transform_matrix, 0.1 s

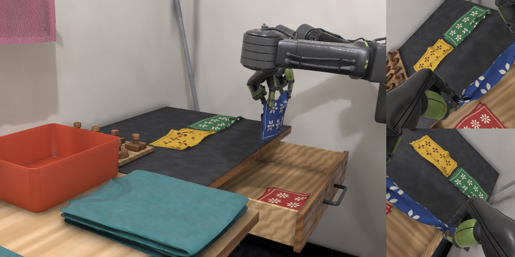R 452 -154 920, -26 -1 -97, 94 21 -25, 0, tips 15 38 125, 17 52 126, 7 45 63, -10 43 56, -22 42 51. L 439 45 920, -26 -2 -97, -96 11 25, 0, tips 17 -37 125, 21 -52 126, 7 -45 63, -10 -43 56, -22 -41 51. Base. Camera -82 1258 1201, 53 -80 -27, -83 -56 2
right matrix: -0.202 0.945 -0.258 0.452 0.978 0.207 -0.008 -0.154 0.046 -0.254 -0.966 0.920; gripper: 0.000; thumb: 0.015 0.038 0.125; index: 0.017 0.052 0.126; middle: 0.007 0.045 0.063; ring: -0.010 0.043 0.056; little: -0.022 0.042 0.051
left matrix: -0.099 -0.961 -0.257 0.439 -0.994 0.107 -0.020 0.045 0.046 0.253 -0.966 0.920; gripper: 0.000; thumb: 0.017 -0.037 0.125; index: 0.021 -0.052 0.126; middle: 0.007 -0.045 0.063; ring: -0.010 -0.043 0.056; little: -0.022 -0.041 0.051
base: 0.000 0.000 0.000

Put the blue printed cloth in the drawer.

right matrix: -0.201 0.943 -0.264 0.448 0.978 0.208 -0.001 -0.147 0.054 -0.258 -0.965 0.920; thumb: 0.017 0.057 0.118; index: 0.020 0.034 0.118; ring: -0.010 0.043 0.055; little: -0.021 0.042 0.051
left matrix: -0.095 -0.960 -0.262 0.435 -0.995 0.103 -0.018 0.052 0.044 0.259 -0.965 0.920; thumb: 0.016 -0.055 0.118; index: 0.019 -0.034 0.118; middle: 0.007 -0.045 0.062; little: -0.021 -0.041 0.052
